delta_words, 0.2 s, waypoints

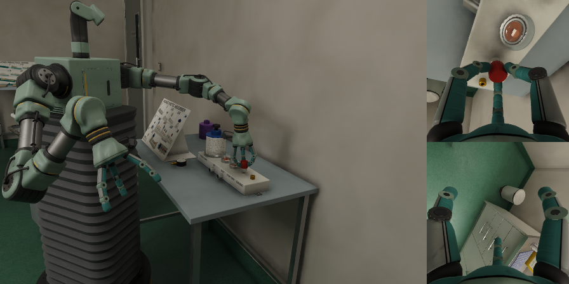R -207 358 694, 49 85 -19, 44 -44 -78, 142, tips 0 -82 147, 71 41 147, -71 41 147. L 154 447 1183, 15 98 9, 3 -10 99, 29, tips 0 21 146, 19 -12 146, -20 -11 146. Base. Camera 547, 1 29 96, 100 -5 0

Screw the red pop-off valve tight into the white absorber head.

R right 0t500500500i500500500m500500500 L down 5 tipaway 0 close 15t500488495i485510493m513509494 B500500500
